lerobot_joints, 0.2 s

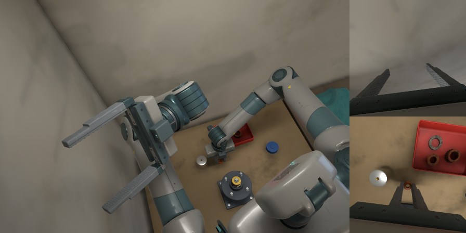R joints 76 19 -117 104 -113 64 -73, 485 -53 39, 0 0 -100, -22 -98 0, 27. L joints 91 0 -26 125 -111 -83 -166, 238 323 946, -36 88 30, -60 3 -80, 128. Torso joints 857. Camera -9 212 1379, 53 -12 -84, -45 -88 -16
{"right_j1.pos": 76.3, "right_j2.pos": 18.9, "right_j3.pos": -117.1, "right_j4.pos": 104.1, "right_j5.pos": -112.7, "right_j6.pos": 63.8, "right_j7.pos": -73.4, "right_grip.pos": 21, "left_j1.pos": 90.9, "left_j2.pos": -0.3, "left_j3.pos": -25.8, "left_j4.pos": 125.4, "left_j5.pos": -111.2, "left_j6.pos": -82.8, "left_j7.pos": -166.0, "left_grip.pos": 100, "t1.pos": 857.3}

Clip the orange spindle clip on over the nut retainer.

{"right_j1.pos": 80.5, "right_j2.pos": 20.2, "right_j3.pos": -115.2, "right_j4.pos": 112.0, "right_j5.pos": -110.4, "right_j6.pos": 67.8, "right_j7.pos": -69.3, "right_grip.pos": 0, "left_j1.pos": 90.9, "left_j2.pos": -0.3, "left_j3.pos": -25.8, "left_j4.pos": 125.4, "left_j5.pos": -111.2, "left_j6.pos": -82.8, "left_j7.pos": -166.0, "left_grip.pos": 100, "t1.pos": 857.3}
